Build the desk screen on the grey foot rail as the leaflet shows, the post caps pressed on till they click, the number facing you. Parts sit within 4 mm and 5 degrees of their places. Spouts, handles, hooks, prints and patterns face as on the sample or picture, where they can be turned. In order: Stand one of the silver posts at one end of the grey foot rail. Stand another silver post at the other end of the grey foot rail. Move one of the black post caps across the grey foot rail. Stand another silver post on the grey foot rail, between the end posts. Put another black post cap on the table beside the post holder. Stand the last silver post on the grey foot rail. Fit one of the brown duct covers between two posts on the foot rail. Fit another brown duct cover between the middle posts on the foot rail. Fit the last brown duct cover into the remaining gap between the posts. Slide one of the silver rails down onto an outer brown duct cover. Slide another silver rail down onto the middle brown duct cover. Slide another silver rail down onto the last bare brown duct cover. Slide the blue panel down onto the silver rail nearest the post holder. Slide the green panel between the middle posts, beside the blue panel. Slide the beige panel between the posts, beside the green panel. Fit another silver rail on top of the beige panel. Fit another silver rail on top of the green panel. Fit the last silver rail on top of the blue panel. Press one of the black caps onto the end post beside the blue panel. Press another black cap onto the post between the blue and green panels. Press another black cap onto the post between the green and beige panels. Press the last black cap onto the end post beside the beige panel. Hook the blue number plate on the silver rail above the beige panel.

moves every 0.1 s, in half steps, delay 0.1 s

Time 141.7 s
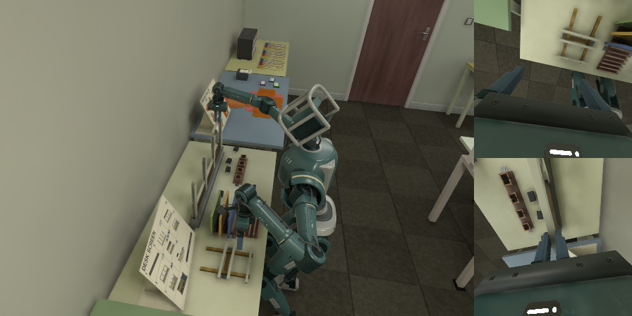C535 R481752705499600500401499516011e553713686 L517746472500600499516501599110e572724432

B500489500
hold
hold
hold
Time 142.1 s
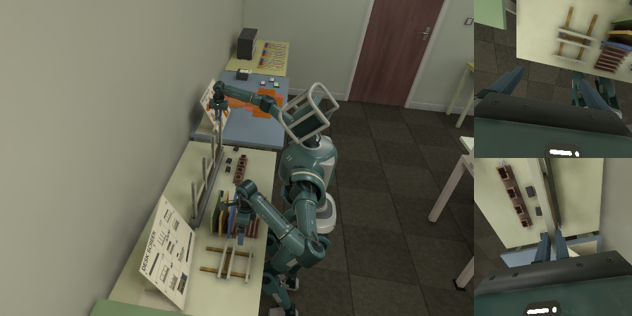C535 R482752709499600500401499516011e553713691 L517746476500600499516501599110e572724437

hold
hold
hold
hold
R501508502
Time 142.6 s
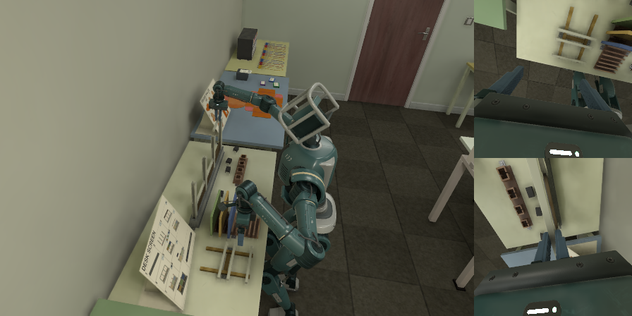C535 R482752708499600500401499516011e553713691 L517746476500600500516500599110e572724437

R500516504
R500520504
R501516502
hold
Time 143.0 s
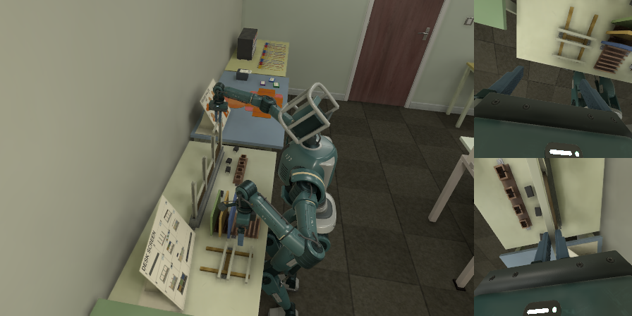C535 R482755709499600500401499516011e554714691 L517746476500600500516500599110e572724437

R500502500
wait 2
R499502498
R501506497
R501510497
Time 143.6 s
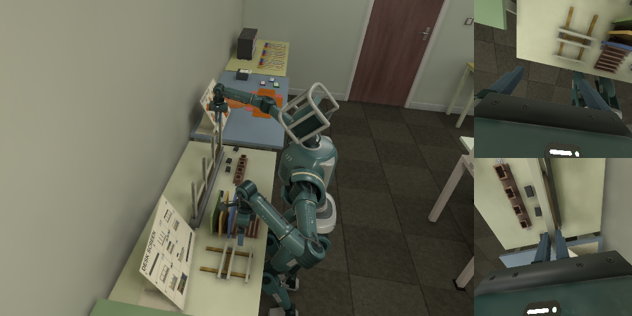C535 R482756709499600500401499516011e554714691 L517746476500600500516500599110e572724437

R500512500
R498512501
R500512500
R499512498
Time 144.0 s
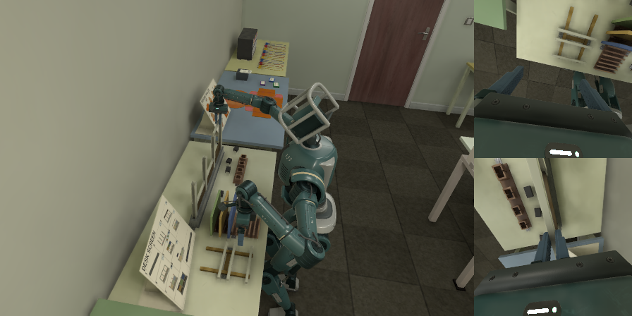C535 R482758709499600500401499516011e554715692 L517746476500600500516500599110e572724437

R500510500
hold
hold
hold
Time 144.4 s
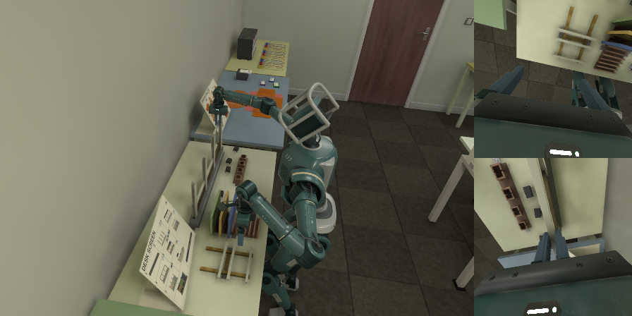C535 R482761708500600500401500516011e554716692 L517746476500600500516500599110e572724437

R500518500
R500540500
R500564500
R500576500
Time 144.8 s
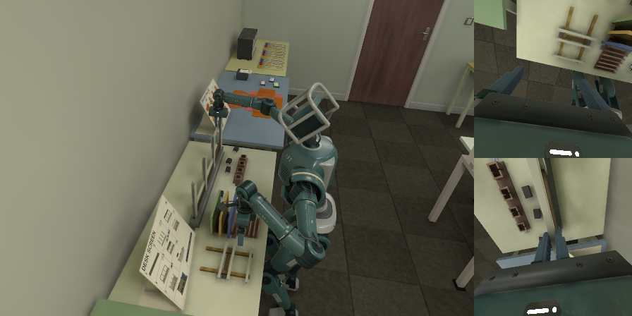C535 R482766709499600500401499516011e555718692 L517746476500600500516500599110e572724437

R500582500
R501582502
R501582502
R498580501
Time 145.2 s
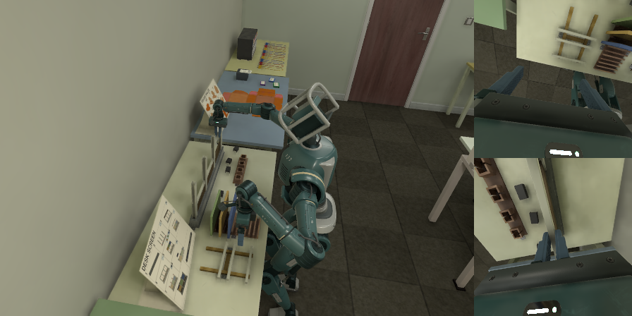C535 R482784709500600500401500516011e555725693 L517746476500600500516500599110e572724437

R498572501
R500562500
R500546500
R500530500
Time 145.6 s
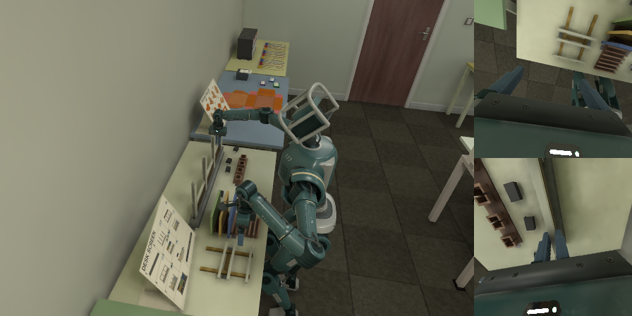C535 R482799709500600500401500516011e554732692 L517746476500600500516500599110e572724437

R500514500
R500504500
hold
hold
R500500500500500500514
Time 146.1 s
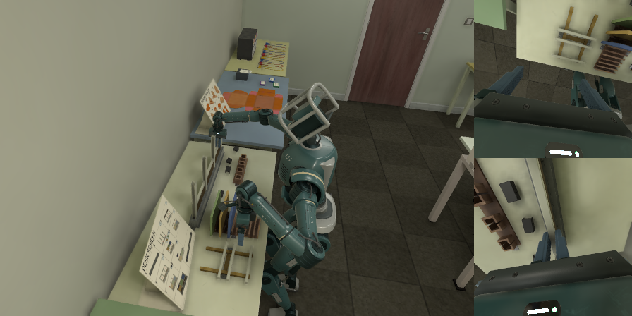C535 R482802709499600500401499516011e553733691 L517746476500600500516500599110e572724437

hold
hold
hold
hold
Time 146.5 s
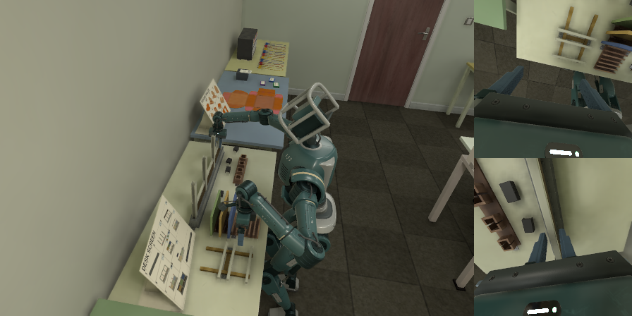C535 R482802709499600500401499516025e553733691 L517746476500600500516500599110e572724437

hold
R500478500
R501452497
R507428486
R516418473500500500503
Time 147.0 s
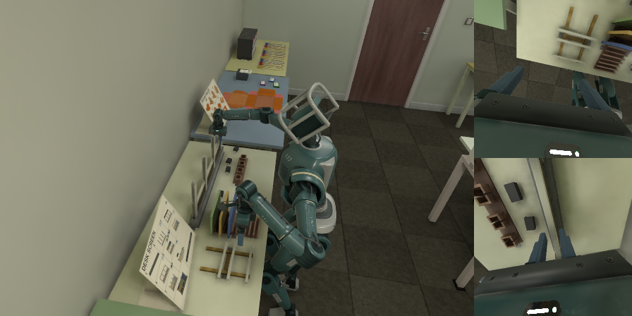C535 R482795708499600500401499516025e554731692 L517746476500600500516500599110e572724437

R527422450
R535434430
R543452418e541476520 Le499500498
R546468411
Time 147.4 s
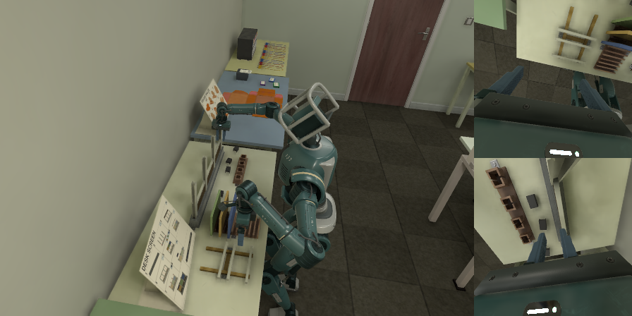C535 R488779696499600501401499516028e562725697 L517746476500600500516500599110e572724437

R550482405
R549490403
R549496403
R549500403
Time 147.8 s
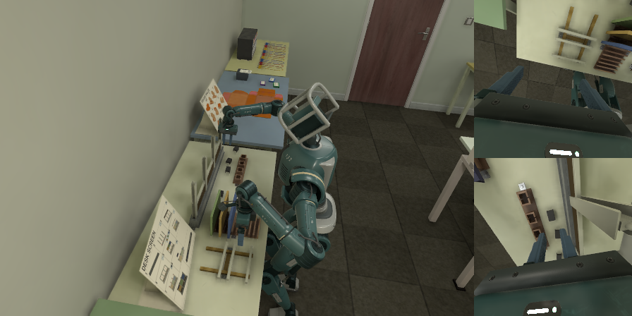C535 R498776676499600501401498516028e569723700 L517746476500600500516500599110e572724437

R548502402
R548502402
R546502401
R543502400e466496485
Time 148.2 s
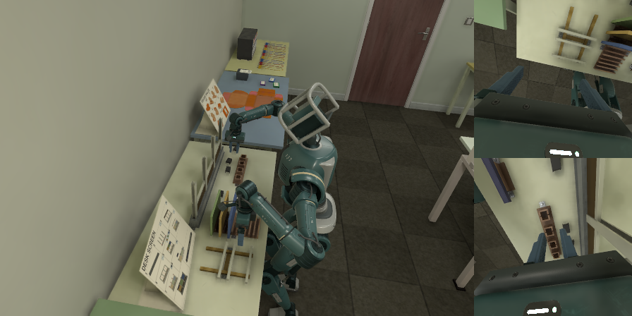C535 R509776655499600501401499516028e570723700 L517746476500600500516500599110e572724437

R536502399e455490479
R529504398
R519506396
R509506394
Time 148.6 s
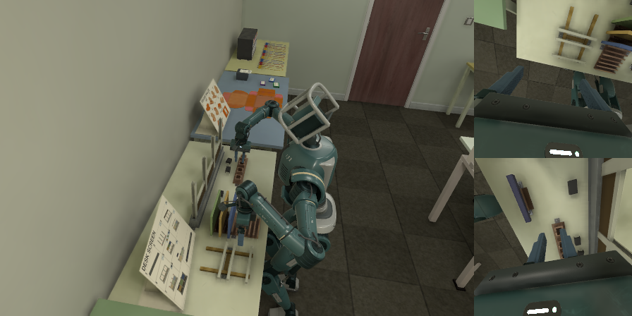C535 R516776633499600501401499516028e560722696 L517746476500600500516500599110e572724437

R502508393
R494510394
R488512395
R483512395e427500411
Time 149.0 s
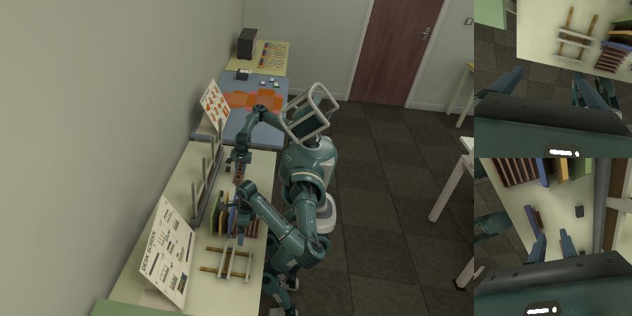C535 R516778609499600500401499516028e542723682 L517746476500600500516500599110e572724437

R481512394
R481514396
R481518396
R480522399
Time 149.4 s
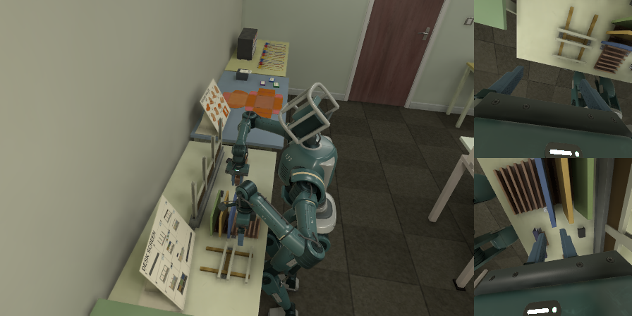C535 R512781586499600500401499516028e527724662 L517746476500600500516501599110e572724437

R483528408
R488532424
R492540451
R494546474
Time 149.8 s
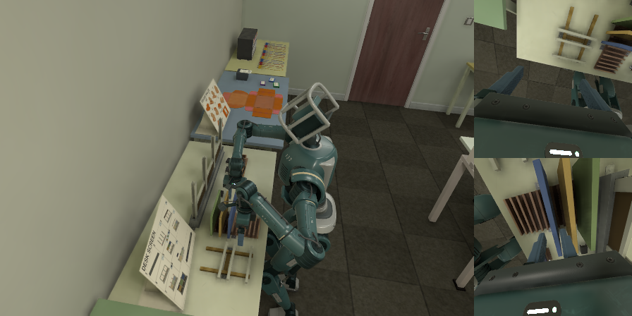C535 R508788568499600500401499516028e521727643 L517746476500600500516500599110e572724437

R498556490
R499560498
R500552500
R498534501
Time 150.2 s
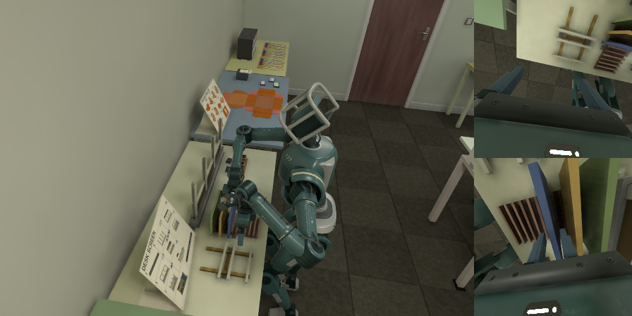C535 R508800566499600500401499516028e520734639 L517746476500600500516500599110e572724437

R500516500
hold
hold
hold
R501500502500500500472
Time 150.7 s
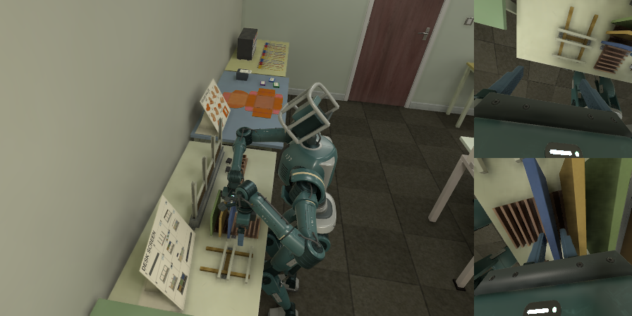C535 R508803565499600500401499516028e521736638 L517746476500600500516500599110e572724437

hold
hold
hold
hold
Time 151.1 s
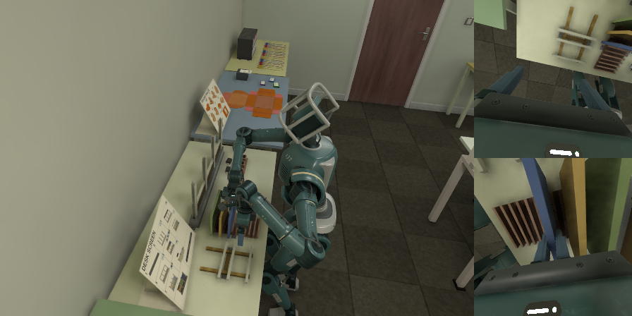C535 R508803566499600500401499516012e521736639 L517746476500600500516500599110e572724437

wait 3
R500478500
R498450501
R497422504
R498402510
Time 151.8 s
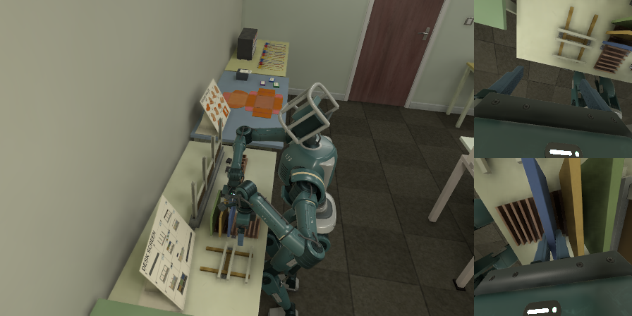C535 R508798566499600500401499516012e520734639 L517746476500600500516500599110e572724437

R496396524
R492398539
R488406554
R486416569
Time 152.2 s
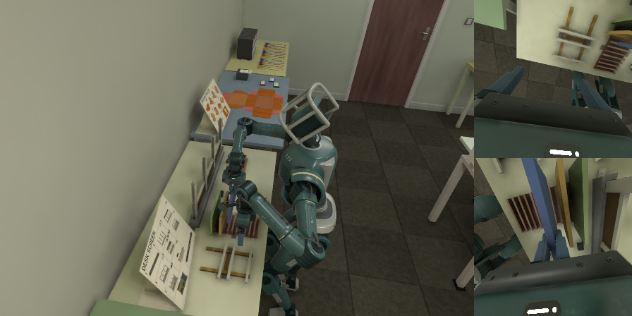C535 R507776571499600500401499516012e521722645 L517746476500600500516500599110e572724437

R483428581
R480438589
R481448595
R479456601
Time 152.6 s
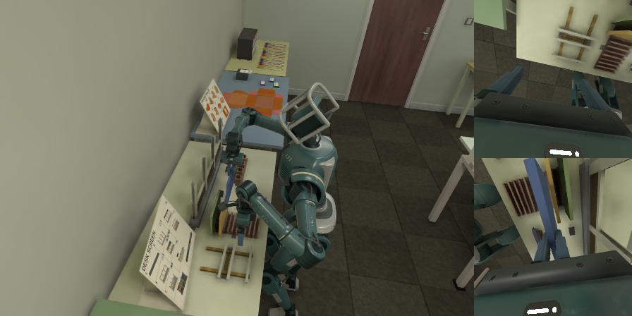C535 R503760588499600500401499516012e526715659 L517746476500600500516500599110e572724437

R478462602
R478466603
R478468603
R478468603e549478552
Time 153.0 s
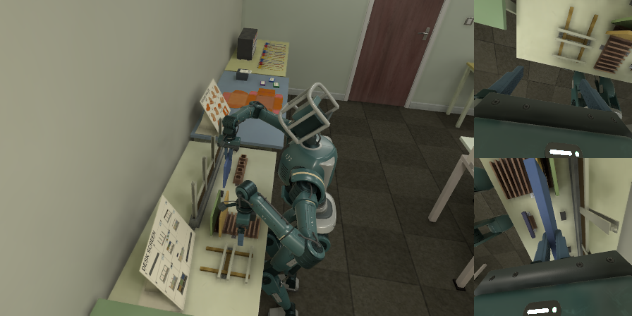C535 R499751610499600500401499516012e535713674 L517746476500600500516500599110e572724437

R478468603e550468545
R478466603e545480538
R478466603e540490532
R478468603e539480526
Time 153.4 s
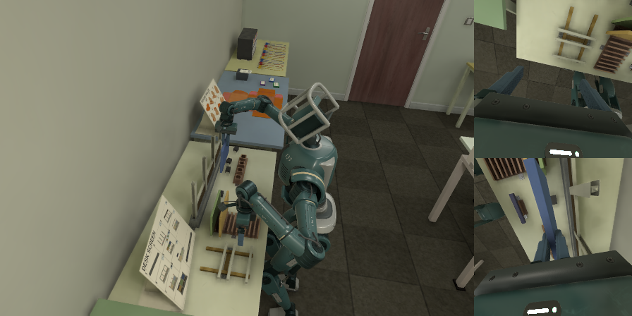C535 R494744633499600500401499516012e546709684 L517746476500600500516500599110e572724437

R479468605e534480521
R478466603e527484516
R478468603e522478509
R478468603e515480504
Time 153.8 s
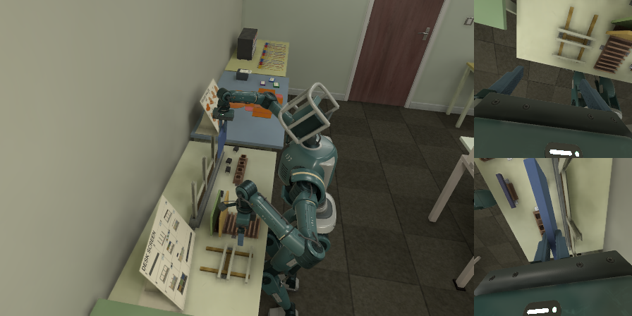C535 R490737656499600499401499516012e554705689 L517746476500600500516500599110e572724437

R478468603e506486499
R478472603e499482494
R479476605e492476488
R478478602e484480481
